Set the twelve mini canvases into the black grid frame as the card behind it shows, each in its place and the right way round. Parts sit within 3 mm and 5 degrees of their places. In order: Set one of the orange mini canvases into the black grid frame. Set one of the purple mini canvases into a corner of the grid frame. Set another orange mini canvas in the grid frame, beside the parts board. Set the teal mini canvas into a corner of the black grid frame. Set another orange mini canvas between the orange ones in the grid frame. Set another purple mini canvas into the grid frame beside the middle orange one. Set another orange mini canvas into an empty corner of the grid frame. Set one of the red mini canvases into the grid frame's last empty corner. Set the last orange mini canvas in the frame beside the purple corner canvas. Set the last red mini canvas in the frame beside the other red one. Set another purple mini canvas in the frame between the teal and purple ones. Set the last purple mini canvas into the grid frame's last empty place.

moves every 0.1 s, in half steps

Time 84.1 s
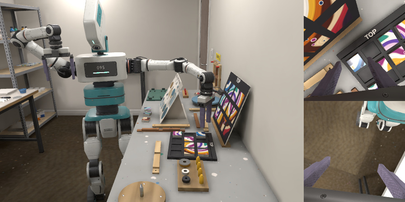C518 R371567581500600500599500513128e305511616 L573634561500600500441500419070e547561631

B434496556
B433496557
B433496557
B435497555
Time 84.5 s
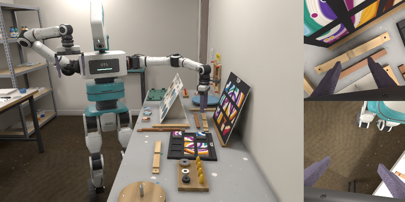C518 R379567604500600500595500530128e309511627 L582634619500600500456500410070e544561684

B439497552
B445497548
B451498542
B459499535
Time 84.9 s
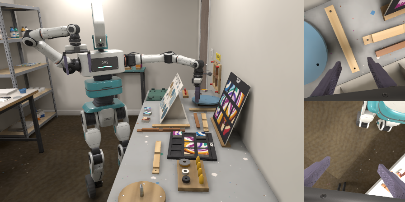C518 R383567622500600500590500543128e310511636 L582634664500600500468500405070e534561727

L500500497 B468499527
R500500497 B478499519
B489500510
L500502494
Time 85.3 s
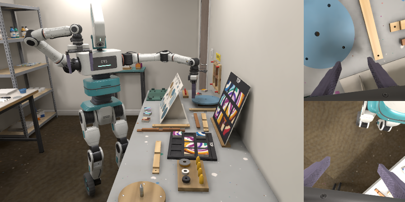C518 R384567633500600500587500549128e310511640 L579634690500600500476500403070e529561745

hold
hold
R499500501
hold
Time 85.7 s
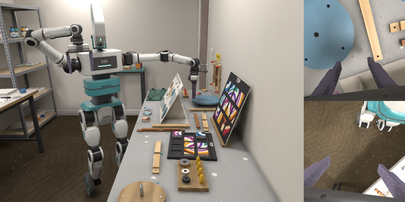C518 R384567632500600500587500549128e310511640 L580634688500600500476500403070e529561744

hold
hold
L504500510499492496500
L508500525498482491500
